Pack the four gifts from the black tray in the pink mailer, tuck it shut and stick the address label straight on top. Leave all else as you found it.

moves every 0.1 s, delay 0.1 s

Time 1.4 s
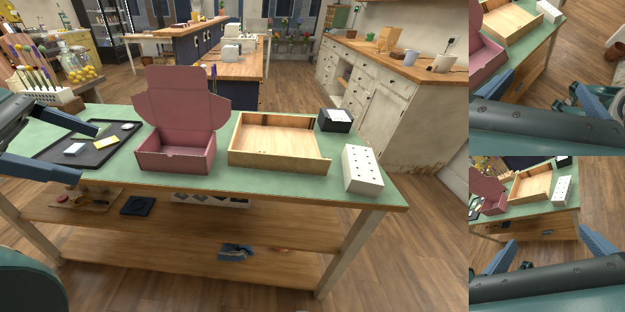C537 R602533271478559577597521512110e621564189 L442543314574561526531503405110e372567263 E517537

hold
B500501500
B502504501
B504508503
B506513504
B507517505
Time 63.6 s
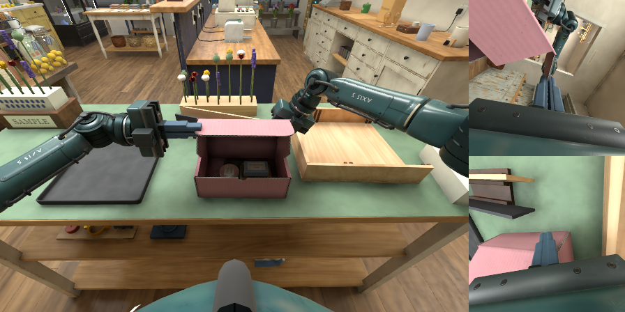C542 R527596376458590511591542499000e588542306 L482559337600499498499400506002e382567279 E500542

L500515502529499500500
L500515503528499500500
L500514504528499500500
L501514505528499500500
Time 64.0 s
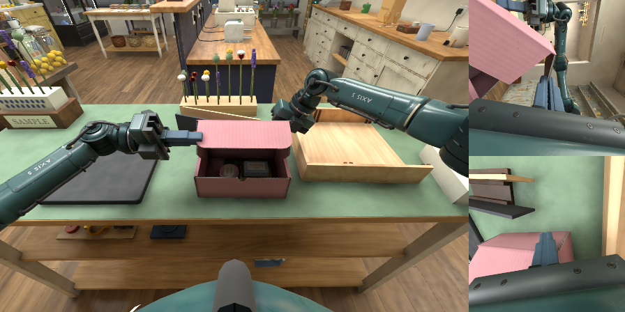C542 R527596376458590511591542499000e588542306 L482564337600499497498406466002e384573277 E500542

L501513506528499500500
L501512507526499500500
L501509506521499500500
L501507505514499500500
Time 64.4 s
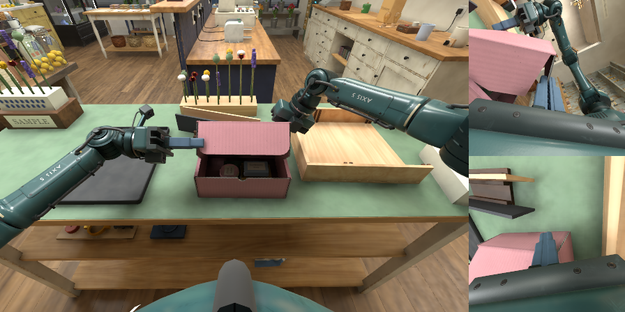C542 R527596376458590511591542499000e588542306 L482569339600499497498426433002e388578277 E500542

L501503502503499500500
L500499499492499501500
L500496497483499501500
L500494496479499500500
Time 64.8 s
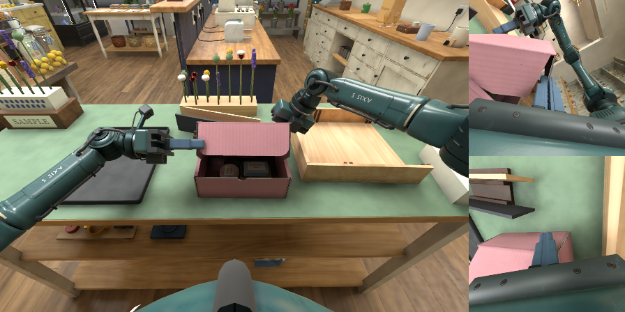C542 R527596376458590511591542499000e588542306 L482569339600500498498426433002e388579277 E500542

L500493496477499500500
L501492496476499500500
L501492497476499500500
L501492498478499500500
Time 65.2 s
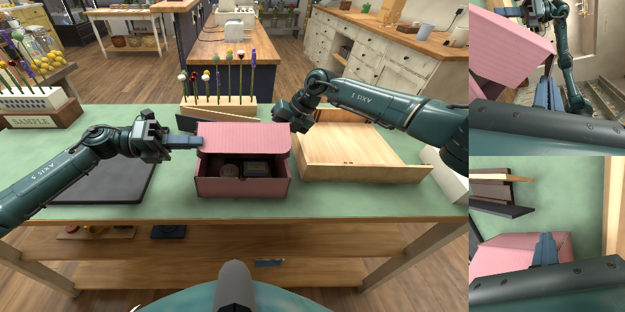C542 R527596376458590511591542499000e588542306 L482566336600500498499408460002e385575276 E500542

L500494500483499500500
L500496501488499500500
hold
L500500501497499500500
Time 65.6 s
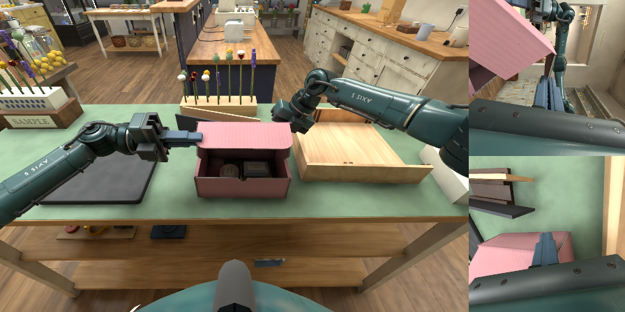C542 R527596376458590511591542499000e588542306 L482563336600500498499402480002e383572276 E500542

hold
hold
L500498501493499500540
L499496501487499500540
L493495501486499500540
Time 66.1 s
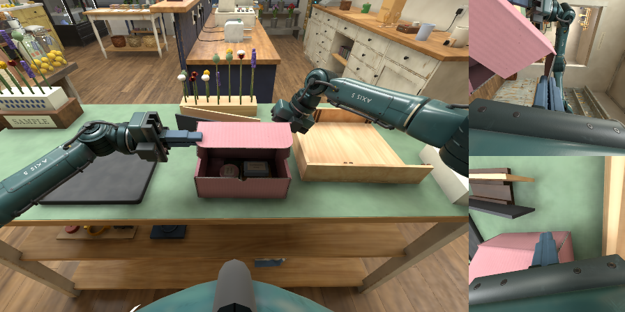C542 R527596376458590511591542499000e588542306 L482563336600500498499401484003e383572276 E500542

L485494500489500501540
L478493500498503505540
L475491501507506510536
L484487502515510515500
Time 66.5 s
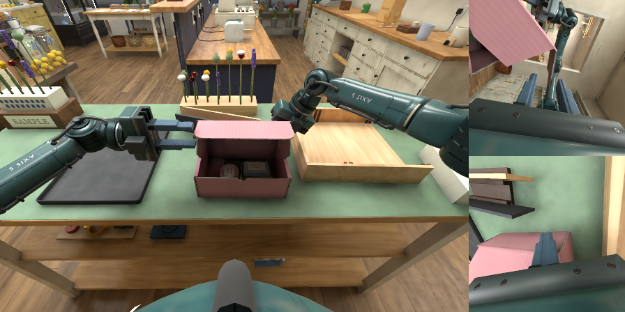C542 R527597376458590510591542499000e588542306 L476560336600503497502400497039e380568275 E500542

L496485502519512518500
L504484503521513520500
L504485504521513521500
L503485504521513521500
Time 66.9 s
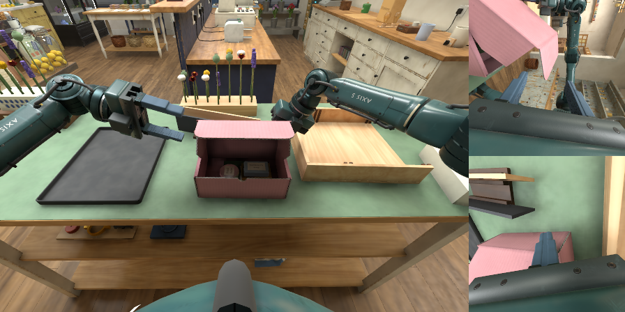C542 R527597376458590510591542499000e588542306 L473555337595529485523407470066e382558284 E500542

L504485504520513521500
L508487504520513521500
L511490504521513521500
L515493504521513521500
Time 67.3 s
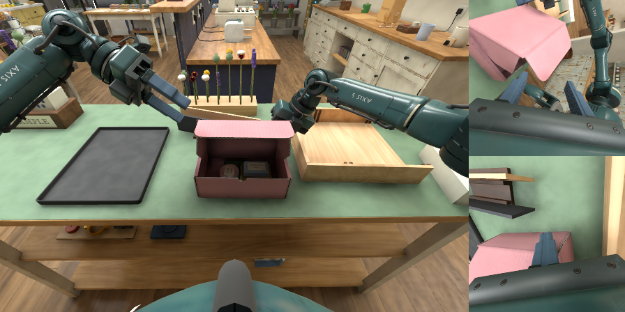C542 R527597376458590511591542499000e588542306 L475549339578560482539431439066e390546295 E500542

L520495503521513520500
L525498503521513520500e528471518
L528499503521513521500e530470516
L530500503521513521500
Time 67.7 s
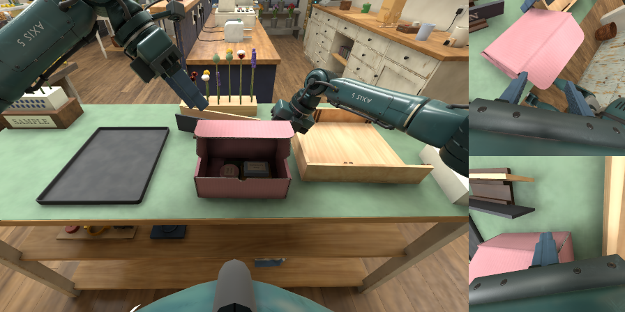C542 R527597376458590511591542499000e588542306 L483547341554584492540466415066e400534303 E500542

L531500503521513521500
L531500503521512520500
L531498504521512520500
L532498504521513520500
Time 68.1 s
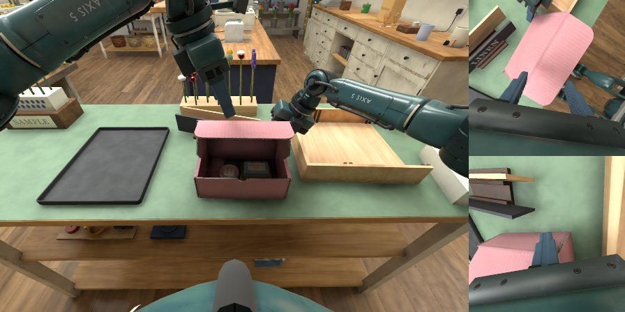C542 R527597376458590511591542499000e588542306 L495547342526596512527505404066e416523309 E500542

L533498504520513520500
L538501503516510517500
L542504502512507512500
L537506501507504506500
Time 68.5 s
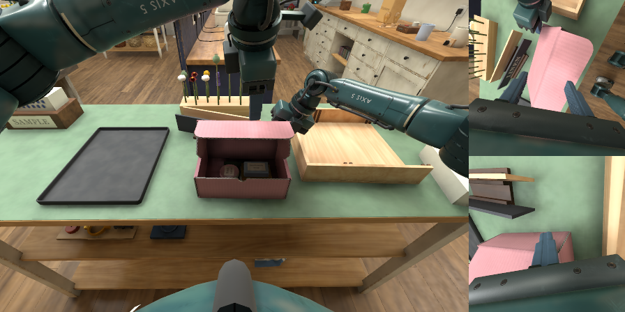C542 R527597376458590511591542499000e588542306 L510547343504593536504536407066e435513310 E500542

L527505501
L513503501
hold
hold
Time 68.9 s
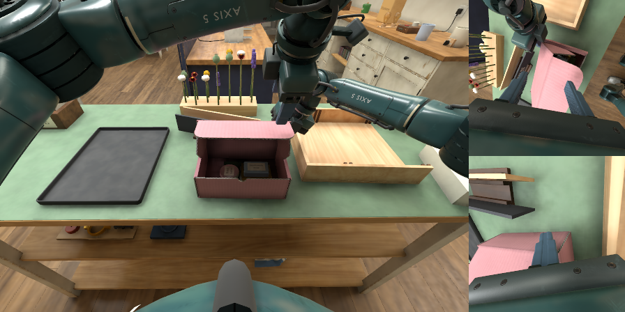C542 R527597376458590511591542499000e588542306 L521549344501591542499542409066e447512310 E500542

L500500499
L501502499
L502512497500502500500
L502523494500503500500
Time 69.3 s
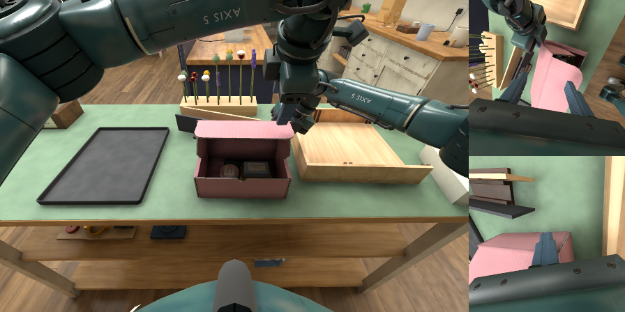C542 R527597376458590511591542499000e588542306 L521549343501591542499542409066e447512310 E500542

L502527491500502500500
L501526489
L500526488
L499526489
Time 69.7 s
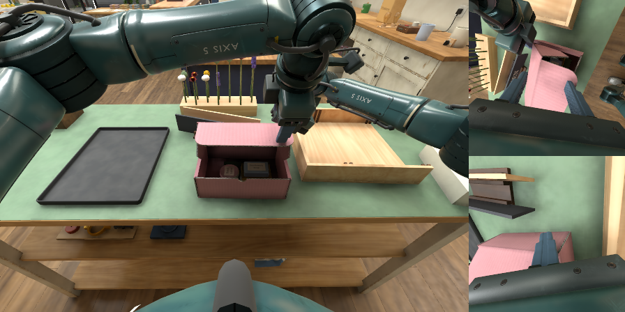C542 R527597376458590511591542499000e588542306 L522559340502591542496542409066e446517311 E500542

L499527492
L500527495
L500527501
L500525508
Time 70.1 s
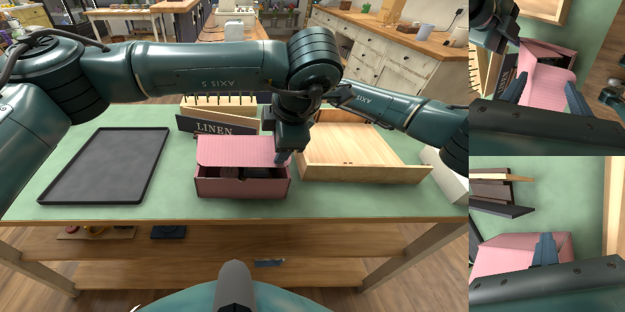C542 R527597376458590511591542499000e588542306 L522570336503591542496542409066e445522313 E500542

L500520517
L500516521
L500519515
L500522505499500501500
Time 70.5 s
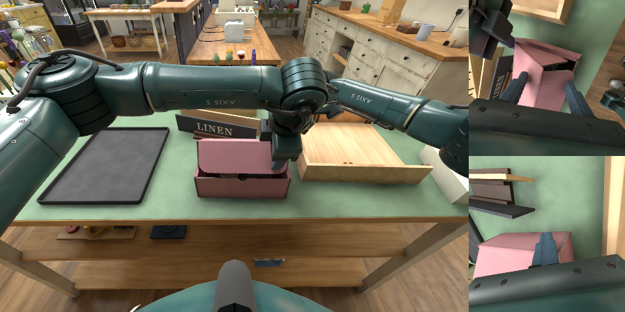C542 R527597376458590511591542499000e588542306 L522578341503591541496541409066e445527313 E500542

L500520499495500501500
L500516498491500500497
L500512497485500500508
L500510497481500500500
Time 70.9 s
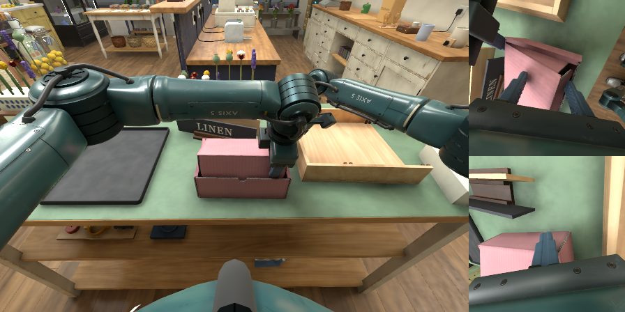C542 R527597376458590511591542499000e588542306 L522585341502593536495536407066e446531314 E500542

L500509498479500500500
L500508499479500500500
L500507499480500501500
L500506500481501501500
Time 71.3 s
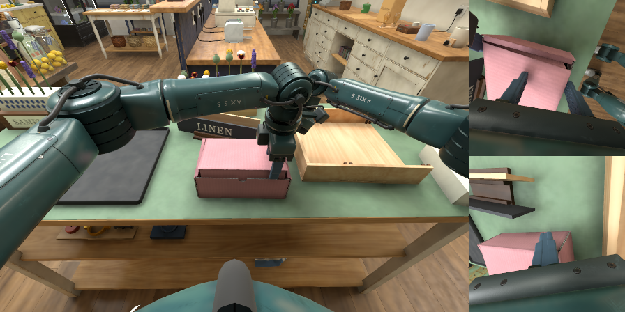C542 R527597376458590511591542499000e588542306 L522589341501600509495509401065e449535314 E500542

L500505500485501500500
L500504500489500500500
hold
L500502500498500500500
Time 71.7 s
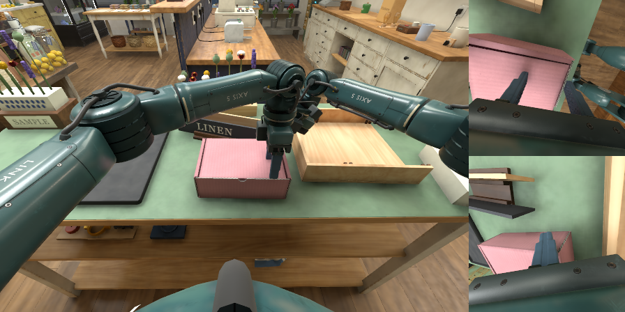C542 R527597376458590511591542499000e588542306 L522590341500599488495488401065e455538313 E500542

hold
hold
R505488502 L500490500499500500460
R511476503501500499500 L498478500499500499460
R519467498506500497500 L488469504501500494460
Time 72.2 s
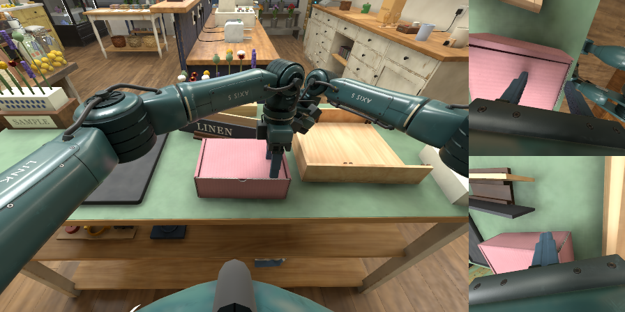C542 R527596376458590510591542499000e588542306 L522589341499599486495486401065e456537312 E500542

R523468491511499495500 L476469508502499488460
R524472487515499494500 L467476512502499484464
R523477484516498493500 L464485513502499483500
R523480483517498493500 L463490514503499483500
